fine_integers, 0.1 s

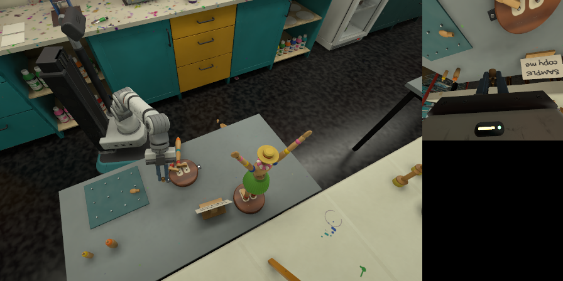R 383 -633 877, -5 -54 -84, 100 5 -9, 16. Base. Camera 525 -1020 1662, 7 57 -82, 99 -11 1
38257,-63263,87739,18519,19908,-6344,1587,0,0,0

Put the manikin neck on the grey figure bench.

35100,-68439,85656,19164,18689,-6632,12,0,-2,0
